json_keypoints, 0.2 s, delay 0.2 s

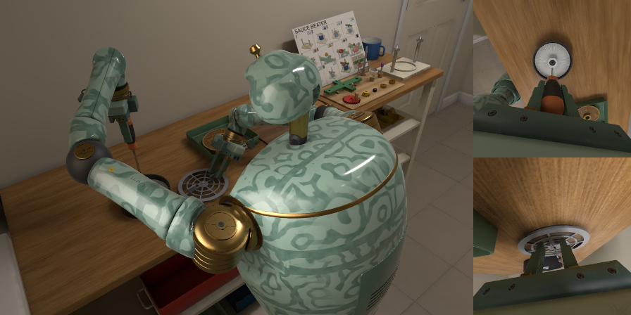R 493 -65 30, 3 64 -77, -100 4 -1, 29. L 580 160 254, 0 0 -100, 80 -61 0, 29. Base. Camera -285 505 797, 61 -52 -59, -68 -73 -6
{"right": {"points": [489.4, -141.2, 122.8, 517.8, -65.9, 30.4, 468.4, -64.0, 30.0]}, "left": {"points": [580.5, 160.3, 374.4, 599.5, 144.9, 254.4, 560.4, 174.6, 254.4]}, "base": [0.0, 0.0, 0.000]}

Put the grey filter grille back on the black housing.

{"right": {"points": [489.1, -138.7, 121.0, 517.7, -63.5, 28.6, 468.3, -61.5, 28.1]}, "left": {"points": [580.7, 160.3, 374.5, 588.1, 153.6, 254.5, 572.0, 165.9, 254.6]}, "base": [-0.1, -0.1, 0.000]}
